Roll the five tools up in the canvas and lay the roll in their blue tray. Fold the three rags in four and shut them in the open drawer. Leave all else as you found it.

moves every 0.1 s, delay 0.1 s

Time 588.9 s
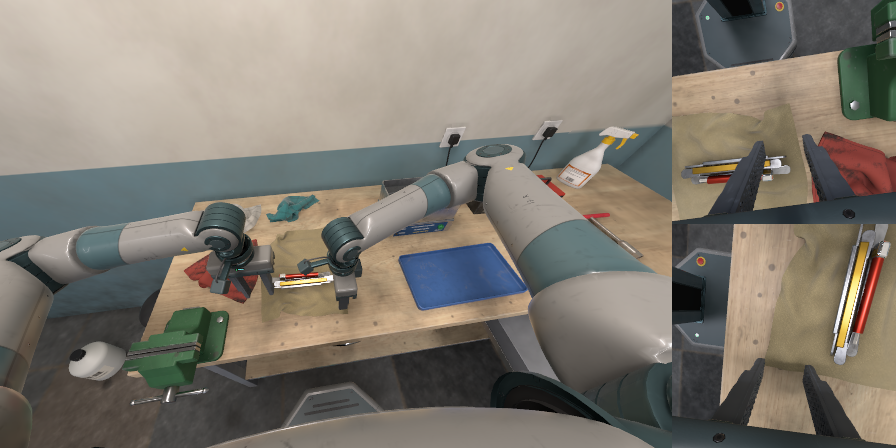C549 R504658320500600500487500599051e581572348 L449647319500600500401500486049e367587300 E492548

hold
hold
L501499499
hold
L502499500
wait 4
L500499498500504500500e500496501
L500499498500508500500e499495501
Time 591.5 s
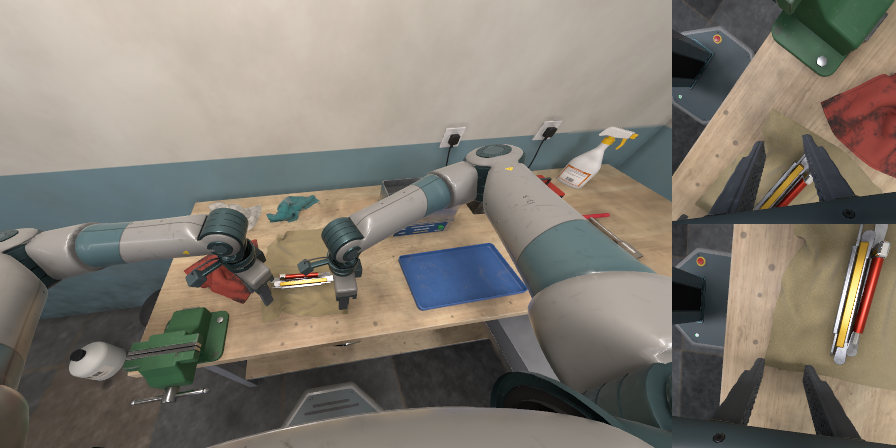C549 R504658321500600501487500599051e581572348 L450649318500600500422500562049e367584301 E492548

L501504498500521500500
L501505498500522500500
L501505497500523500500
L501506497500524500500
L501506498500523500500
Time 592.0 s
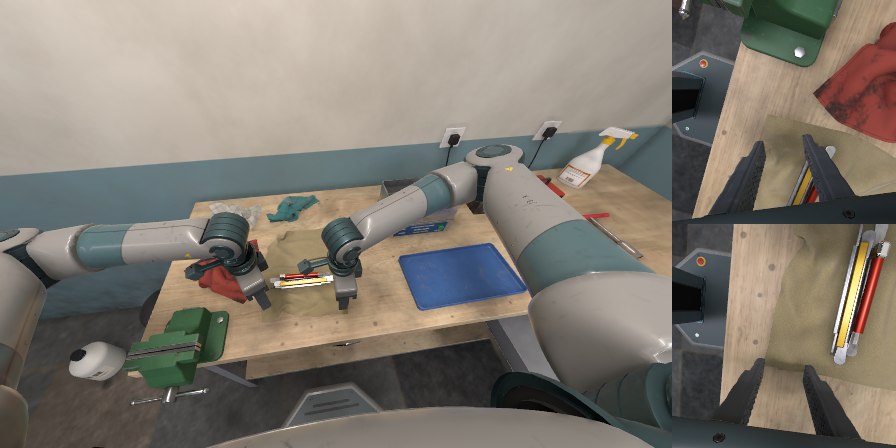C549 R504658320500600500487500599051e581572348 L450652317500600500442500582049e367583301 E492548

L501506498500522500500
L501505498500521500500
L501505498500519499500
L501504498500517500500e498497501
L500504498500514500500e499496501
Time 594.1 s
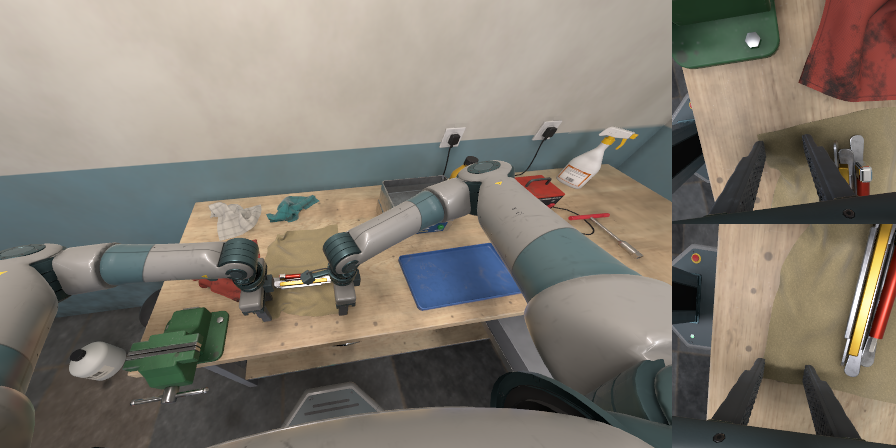C549 R504670321501600500487500599051e581580346 L450670316500600499486501599049e368591299 E492548

hold
R501500499
R501501499 L500500499
R501502499 L500501499
R501503499 L500503499
R500503499 L501503499
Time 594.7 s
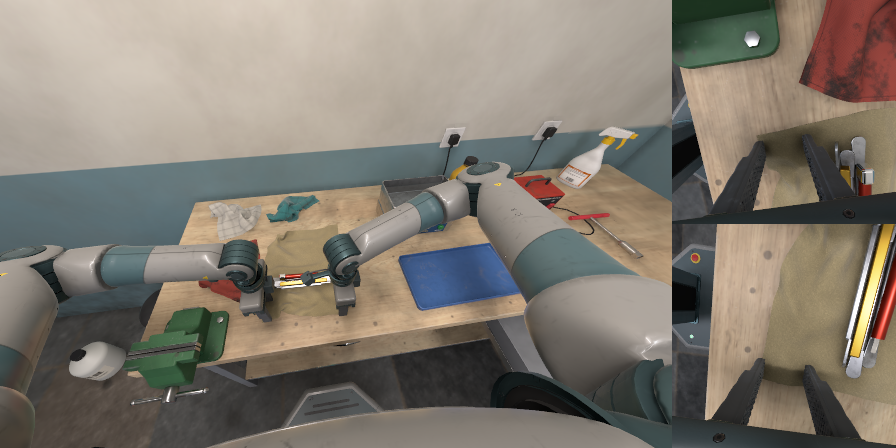C549 R504671321500600500487500599051e581581346 L450671316500600499486501599049e368591299 E492548

R500503499500500500497 L501503499
R500503499500500500492 L501503499500500500494
L500504499
hold
L500503499
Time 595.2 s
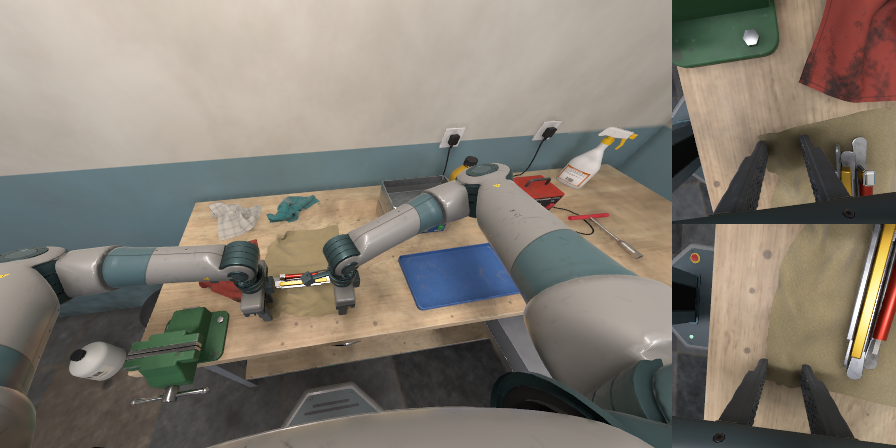C549 R504672321500600500487500599043e581582346 L450672317500600500486500599044e368592299 E492548

R501503499500500500497 L500502499500500500496
R501502499
R501502499500500500494 L500502498500500500494
hold
R501502499500500500495 L500502498500500500496
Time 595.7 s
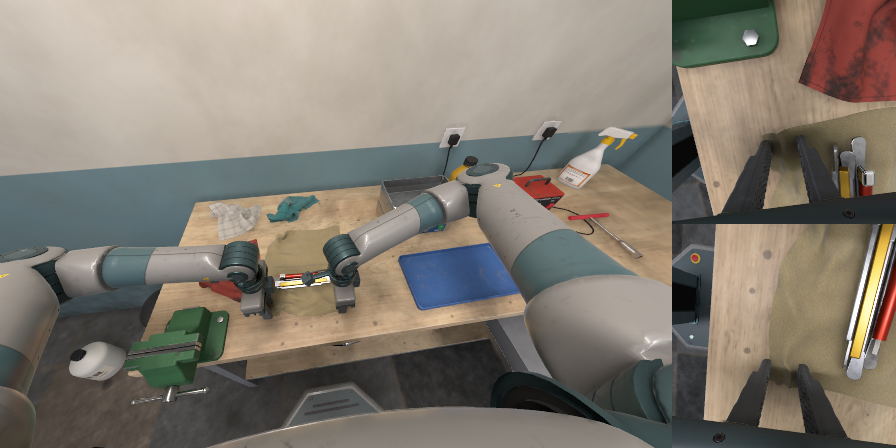C549 R504672321500600500486500599035e581582346 L450672317500600500486500599034e368592299 E492548

hold
R501502499500500500496 L500502499499500500495
hold
R501502499500500500494 L500503499500500500495
L500502499500500500500
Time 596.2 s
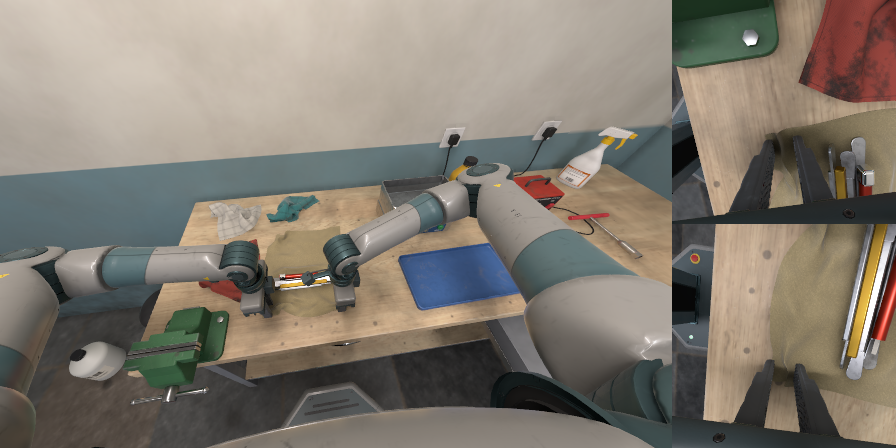C549 R504672321500600500486500599026e581582346 L450672317500600500486500599026e368592299 E492548

R501502498500500500496 L500502498500500500496
hold
R501502498500500500494 L501502498500500500494
hold
R501502499500500499497 L501503498500500500497
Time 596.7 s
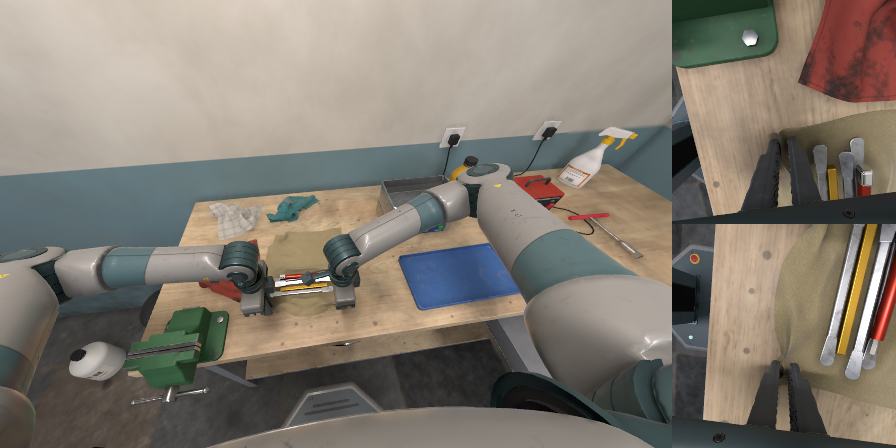C549 R504672321500600501486499599012e581582346 L450672317500600500486500599012e368592299 E492548

hold
R502502499500500500495 L500502499499500500495
hold
R502503498
hold
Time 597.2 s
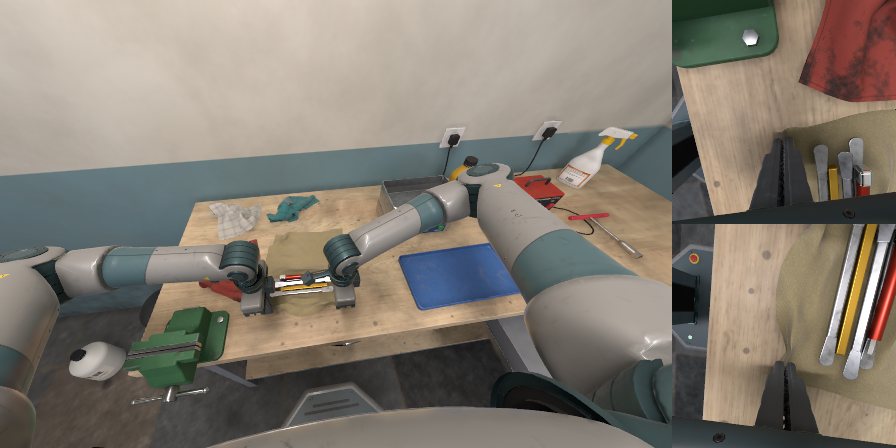C549 R504672321500600501486499599003e581582346 L450672317500600500486500599003e368592299 E492548

R502502498
R502502498499500499490
L500503499
hold
R501503498 L500502499
hold
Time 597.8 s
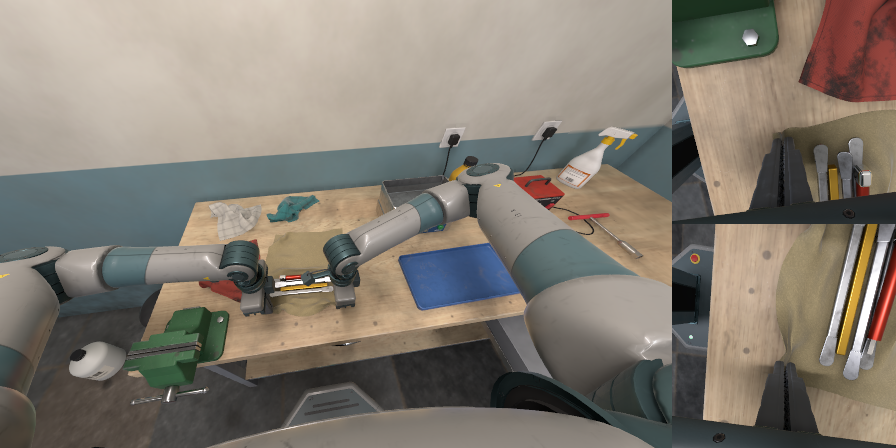C549 R504672321500600500486500599003e581582346 L450672317500600500486500599003e368592299 E492548

hold
R502502498
hold
hold
hold
R502503498
hold
L500503499
hold
R502502498 L500502499
hold
R502503498
hold
hold
R502502498
L500503499
hold
R501503498
L500502499
hold
hold
R502502498
hold
L500503499
hold
R502503498 L500502499
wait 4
R502502498 L500503499
hold
hold
R501503498 L500502499
hold
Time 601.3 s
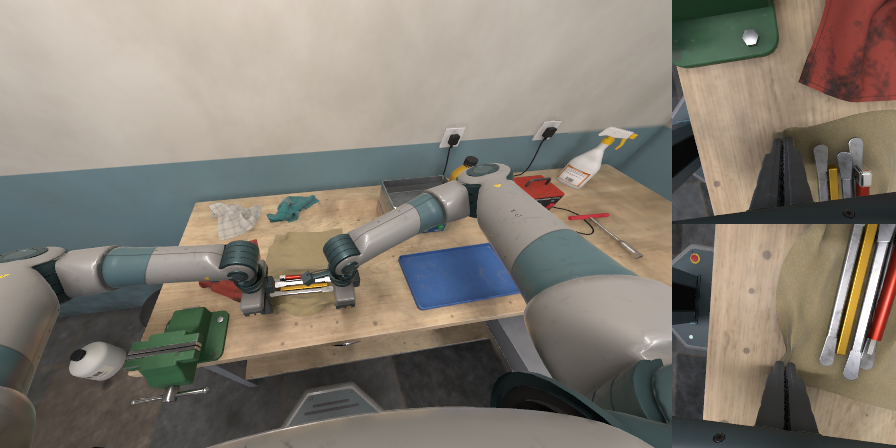C549 R504672321500600500486500599003e581582346 L450672317500600500486500599003e368592299 E492548

hold
hold
R502502498
L500503499
hold
R502503498 L500502499
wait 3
L500503499
hold
hold
R502499500498500499500 L499499500498500500500
R502495502496500499500 L499496501497500500500
R502491504494500499500 L498492504495500499500
R501487506493500499500 L498488505493500499500
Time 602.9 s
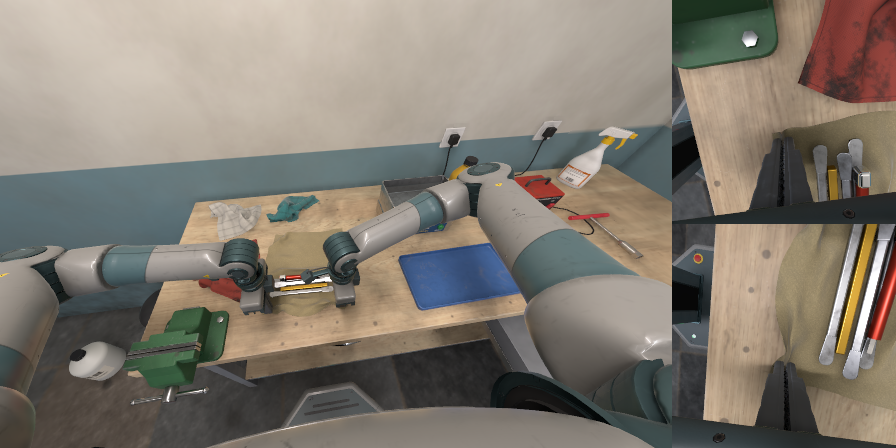C549 R504671322501600498486502599003e582581346 L449671317500600497486503599003e368592299 E492548

R501485506492500499500 L497486506492500499500
R501486507491499499500 L497487505491500499500
R502488508490500499500 L497488506491500499500
R501489509490500499500 L497489508491500499500
R501490510490500499500 L497491509491500499500
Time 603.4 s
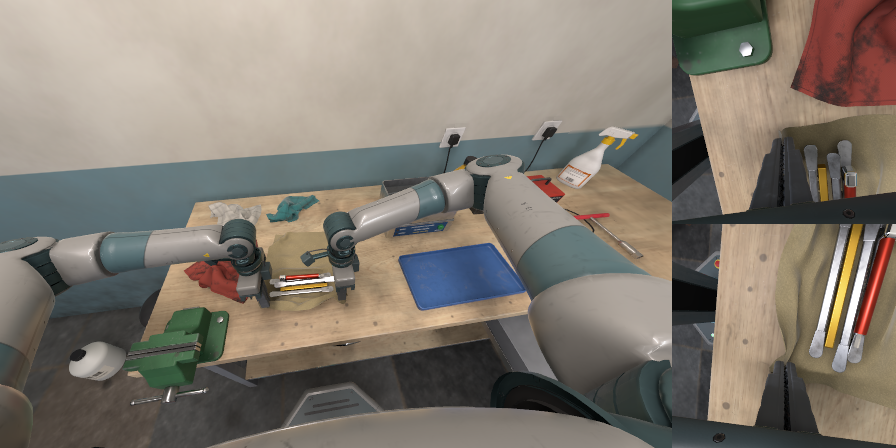C549 R504666325502599486486515598003e583577347 L448667320502599486486514598003e368588300 E492548

R501491511490500498500 L497492509490500499500
R501492512490500498500 L497492509490500498500
R500492513490500498500 L497492510489500498500
R500494513489500498500 L497494511489500498500
R500495513489500498500 L497496511489500499500
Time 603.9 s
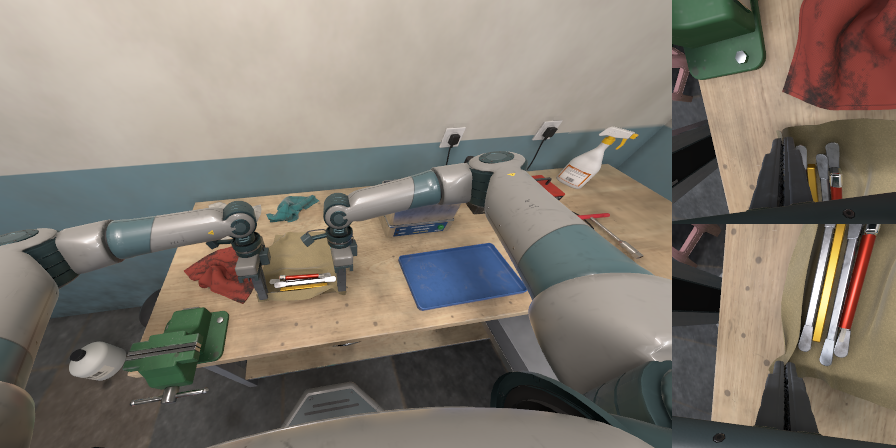C549 R505663330505596471487529595003e583575347 L447663324504596471487529595003e370585303 E492548

R500497512489500498500e490502502 L498497511489500499500
R500499512489500499500e489503502 L498498510489500499500
R500500512489500498500 L498499510489500499500
R500500513489500498500 L498500510489500499500
R500500513489500498500 L498500511489500499500
